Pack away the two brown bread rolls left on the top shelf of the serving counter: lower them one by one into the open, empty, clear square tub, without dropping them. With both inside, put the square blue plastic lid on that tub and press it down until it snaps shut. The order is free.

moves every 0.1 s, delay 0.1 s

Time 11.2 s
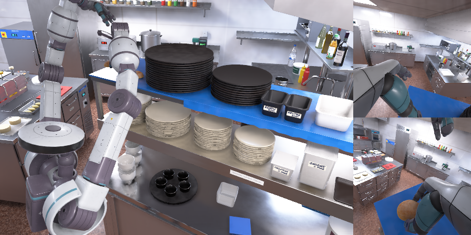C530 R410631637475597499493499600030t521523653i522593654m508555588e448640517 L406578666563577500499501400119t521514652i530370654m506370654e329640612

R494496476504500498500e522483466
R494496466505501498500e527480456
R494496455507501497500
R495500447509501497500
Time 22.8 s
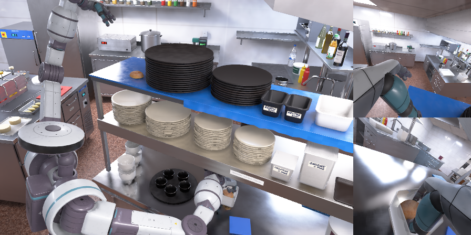C530 R588822570505600506594493534030t521523653i522593654m508555588e521759448 L406578666563577500499501400119t521514652i530370654m506370654e329640612

R500512500497500505500
R500508500498500504500i500499500
Rt500499500i500501500m500500501
Rt500494501i500505501m500500503
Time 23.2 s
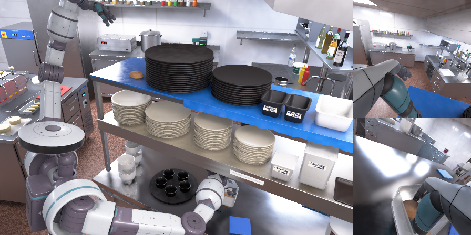C530 R588827570497600502594502534030t521523653i522593654m508555588e520760452 L406578666563577500499501400119t521514652i530370654m506370654e329640612

Rt500492501i500508501m500500504
Rt500493500i500507500m500500504
Rm500500502
hold
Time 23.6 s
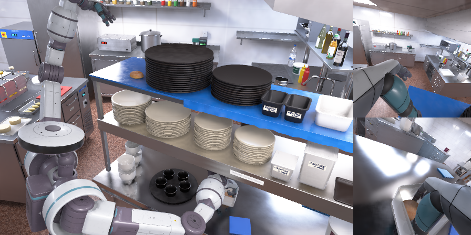C530 R588827570497600502594503534041t521516654i522600655m508554592e520759453 L406578666563577500499501400119t521514652i530370654m506370654e329640612

hold
hold
hold
hold
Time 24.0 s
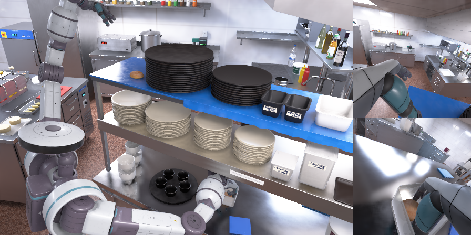C530 R588827570497600502594503534043t521515653i521602654m508554593e520760452 L406578666563577500499501400119t521514652i530370654m506370654e329640612

hold
R500501500
Ri500499500
hold
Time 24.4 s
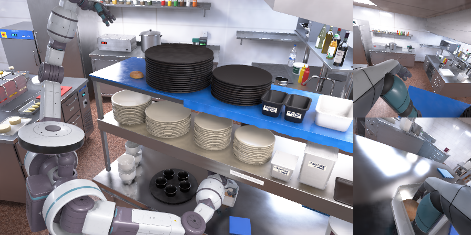C530 R588827570497600502594503534043t521515653i521602654m508554593e520760453 L406578666563577500499501400119t521514652i530370654m506370654e329640612

hold
hold
R500494499501500497500
R499487499503500494500
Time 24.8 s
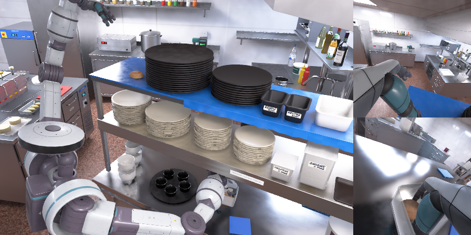C530 R588827570497600502594502534043t521514653i521602654m508554593e520760452 L406578666563577500499501400119t521514652i530370654m506370654e329640612

R499479499505499490500e504495481
R499475500507499487500e504495479
R499471499508500486500e502497477
R498471500508500486500e501499479
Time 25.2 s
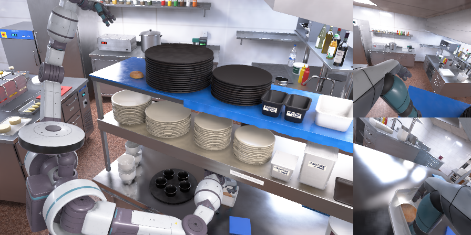C530 R588819570510599508593488534043t521514653i521601654m508554593e522758446 L406578666563577500499501400119t521514652i530370654m506370654e329640612

R499470500508499485500
R498472499508499485500t500499500i500502500
R497471496508499485500t500497500i500503500
R494472490507500487500t500499500i500501500
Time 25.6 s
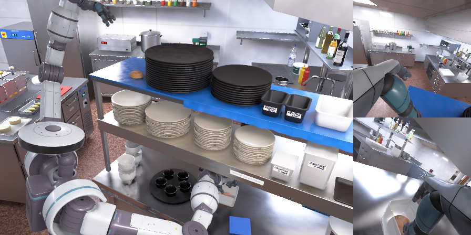C530 R588807570530594519588465532043t521514653i521601654m508554593e522758437 L406578666563577500499501400119t521514652i530370654m506370654e329641612

R486481477504499492500t500496500i500504500e498498468
R478489464502499497500t500494500i500506500e497495458
R472493456501499501500t500494500i500506500e495492451
R468495453500499503500e493491449
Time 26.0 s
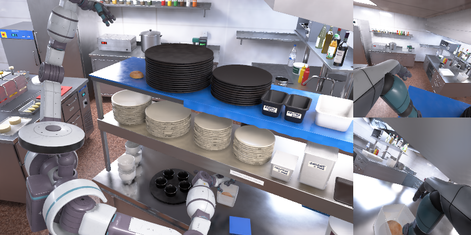C530 R583798562541588525582452531050t521510653i521606654m508554593e521758424 L406578666563577500499501400119t521514652i530370654m506370654e329640612

R467492452499498504500e492488450
R466490453498498504500e491485451
R465487456498498505500e490483454
R464483459498498505500e489481456
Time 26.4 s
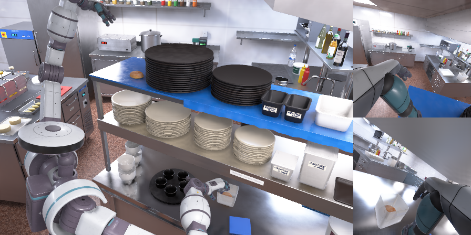C530 R570795543537589526583455532055t521507653i521610654m508554593e518754404 L406578666563577500499501400119t521514652i530370654m506370654e329641612

R462479461498498505500e488480459
R461476463498498504500e488477462
R461472468498497504500
R461468473498497505500
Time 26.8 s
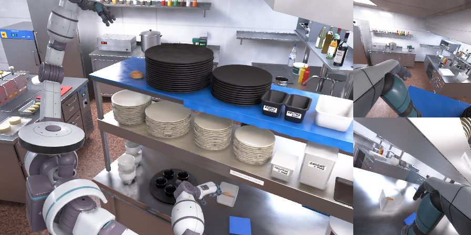C530 R554787527532591526585460535055t521507653i521610654m508554593e513746387 L406578666563577500499501400119t521514652i530370654m506370654e329640612

R461463479498497505500
R462460484498497505500
R463457490498496504500
R464455496498496504500
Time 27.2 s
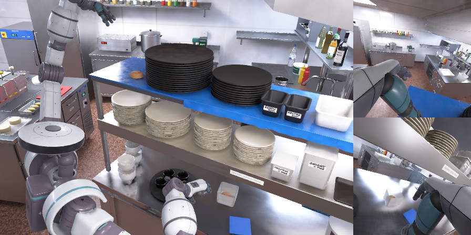C530 R538773518527593526585465539055t521507653i521610654m508554593e509738377 L406578666563577500499501400119t521514652i530370654m506370654e329640612

R466453502498496504500e507482509
R468452506498496503500e511481516
R470451509498496503500
R469452511498496503500
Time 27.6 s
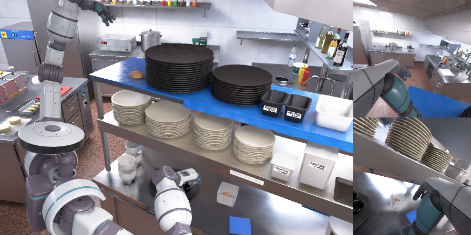C530 R524754518522594526584469544055t521507653i521610654m508554593e511731378 L406578666563577500499501400119t521514652i530370654m506370654e329640612

R470450512498497503500
R470450513499497502500
R470451513499496502500e516476535
R469452514499496502500e515473536
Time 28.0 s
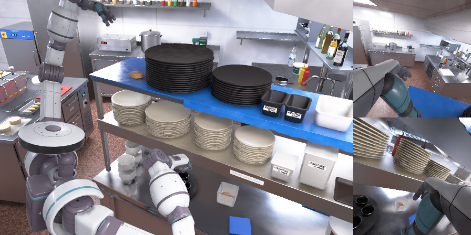C530 R511734522518595526583472548055t521507653i521610654m508554593e517724390 L406578666563577500499501400119t521514652i530370654m506370654e329640612

R469451514500496501500e513471538
R469452515500496501500e511471540
R469453514500496501500e509470540
R469453515500496500500e507468541
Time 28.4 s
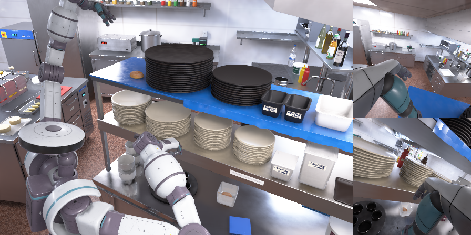C530 R498715528515595527580473553055t521507653i521610654m508554593e522713405 L406578666563578500499501400119t521514652i530370654m506370654e329641612

R468454515501496500500e504467541
R468454516501496500500e501465541
R468454516501496500500e498462537
R468455517501496499500e491450525
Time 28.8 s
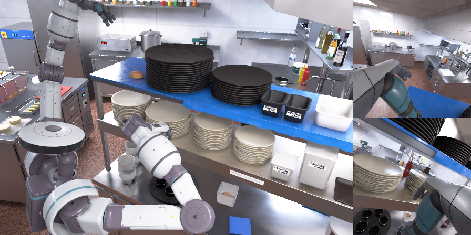C530 R485696534513595528577472557055t521507653i521610654m508554593e524700422 L406578666563577500499501400119t521514652i530370654m506370654e329641612

R468456517502496499500e484441512
R467454517503496499500e480441511
R467455517503496499500e479446510
R467455519503496498500e479452518
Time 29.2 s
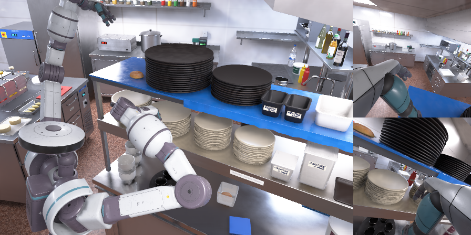C530 R472677541513594531574470561055t521507653i521610654m508554593e519678430 L406578666563578500499501400119t521514652i530370654m506370654e329641612

R469456521502496498500e481460525
R469458524502496499500
R471458527501497498500
R472460530500497498500
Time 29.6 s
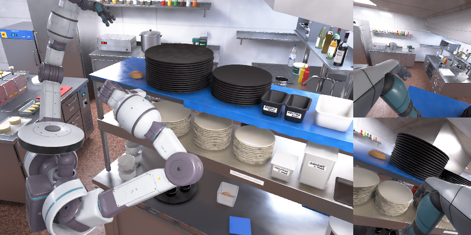C530 R458659549513593534570467564055t521507653i521610654m508554593e511660440 L406578666563577500499501400119t521514652i530370654m506370654e329640612

R473461534498497498500
R474462538497497499500e472470540
R477465542495497499500e469471540
R481468546494498499500
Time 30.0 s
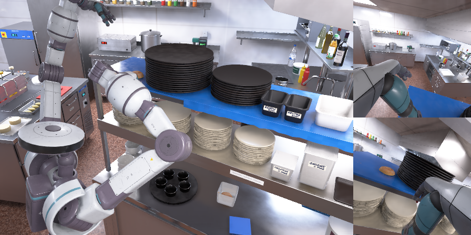C530 R447643563514594531566468568055t521507653i521610654m508554593e501647456 L406578666563577500499501400119t521514652i530370654m506370654e329640612

R485472550493498499500e464477544
R488475554492498499500e456471537
R491479556491499499500e453474538
R493480555490499499500e451481546
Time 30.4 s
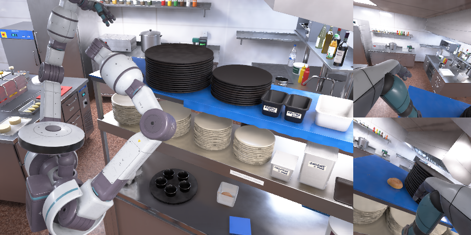C530 R440631582513597520564476573055t521507653i521610654m508554593e485636474 L406578666563578500499501400119t521514652i530370654m506370654e329641612

R495485554490499500500e453490550
R499489553490500500500e449491545
R502493548490500500500e445488537
R503496542491500500500e445491533
